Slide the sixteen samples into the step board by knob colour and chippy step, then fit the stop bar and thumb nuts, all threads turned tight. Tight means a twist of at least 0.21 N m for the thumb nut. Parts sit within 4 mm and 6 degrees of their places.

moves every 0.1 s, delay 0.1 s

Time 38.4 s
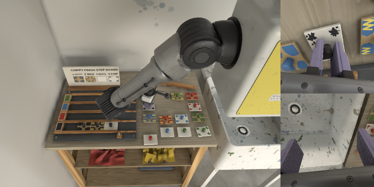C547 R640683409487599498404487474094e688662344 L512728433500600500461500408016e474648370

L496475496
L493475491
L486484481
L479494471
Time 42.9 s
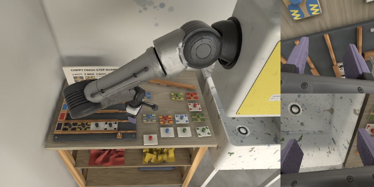C547 R640683409487599498404487474094e688662344 L496718407499600500459500409060e454623353

L549501526
L549501526
L548502526
L548502526e533532524
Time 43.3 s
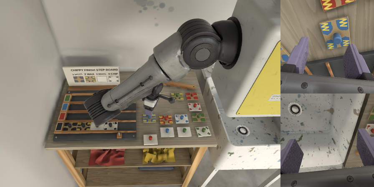C547 R640683409487599498404487474094e688662344 L517718419499600500459500409060e466641359

L548501526
L548501526
L548501526
L548501526
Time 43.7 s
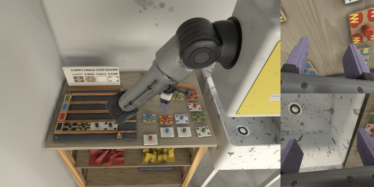C547 R640683409487599498404487474094e688662344 L538719430499600500459500409060e482654370

L548501526
L548501526e541513529
L548501526e541509530
L547501526e542507529
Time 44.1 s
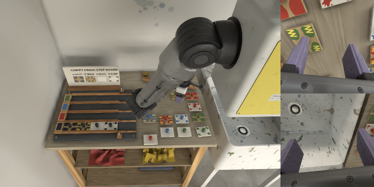C547 R640683409487599498404487474094e688662344 L559720441499600500459500409060e500662382

L543501523
L536500519
L524500513
L514500508
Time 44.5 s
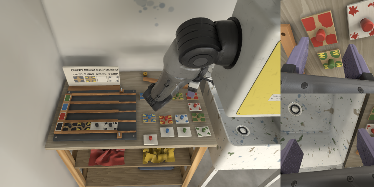C547 R640683409487599498404487474094e688662344 L577720451499600500459500409060e518664393

L506501503
hold
hold
L499500500
hold
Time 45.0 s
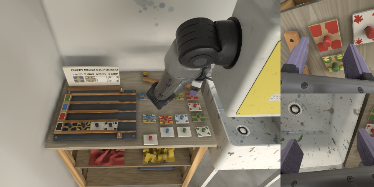C547 R640683409487599498404487474094e688662344 L579720452500600500459500409060e522664395

hold
L498510501500500500472
L495520502
L496521501
L499515501
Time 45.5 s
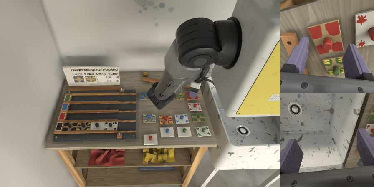C547 R640683409487599498404487474094e688662344 L578724453500600500459500409060e522664395

L500508501
hold
L500500500
L500500500500499499467
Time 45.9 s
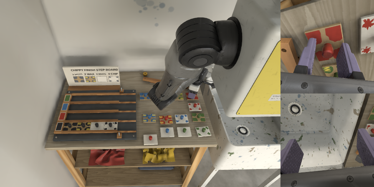C547 R640683409487599498404487474094e688662344 L578729453500600500459500409033e523664395

hold
L500500500500500500500
hold
hold
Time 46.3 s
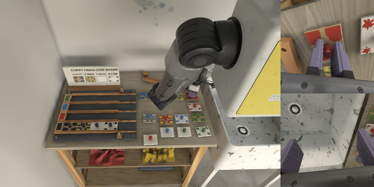C547 R640683409487599498404487474094e688662344 L578729453500600500460500408016e523665395

hold
L500489500
L499478499e491497502
L492474497
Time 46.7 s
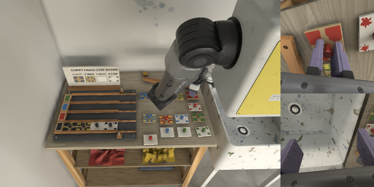C547 R640683409487599498404487474094e688662344 L578725453500600500460500408016e523665395

L484476494
L472486487
L460496483
L452500480
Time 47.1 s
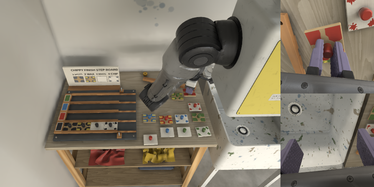C547 R640683409487599498404487474094e688662344 L569717449500600500460500409016e514663392

L449500479e455491476
L448500478e455487476
L448500478e457484475
L449501478e459481474
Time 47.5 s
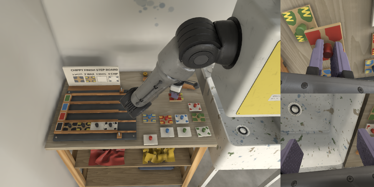C547 R640683409487599498404487474094e688662344 L546717440500600500460500409016e495660381

L449501478
L448500478
L448500478
L448500479
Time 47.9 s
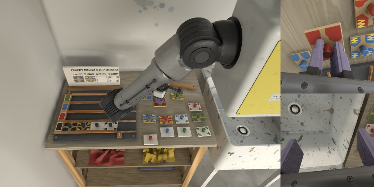C547 R640683409487599498404487474094e688662344 L524717430500600500460500409016e477650369

L448501479
L449502479e469466484
L450503478
L455506481
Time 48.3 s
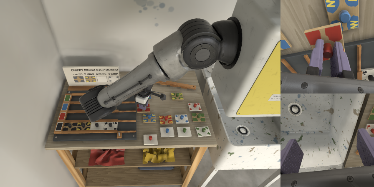C547 R640683409487599498404487474094e688662344 L501718421500600500460500409016e463637360

L462508484
L474507489
L484504493
L493502497
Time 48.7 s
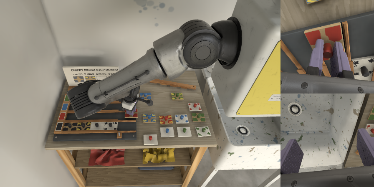C547 R639683409487599498404487474094e688663344 L487721415500600500460500409016e456627356

hold
L500500500
hold
L500501500
L498507500
L494513500
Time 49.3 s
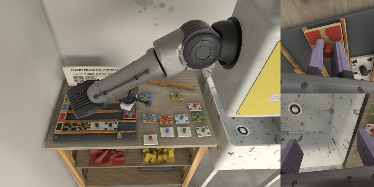C547 R640683409487599498404487474094e688663344 L485721414500600500460500409016e455626356

L486511500
L478505500
L468501499
L463501499
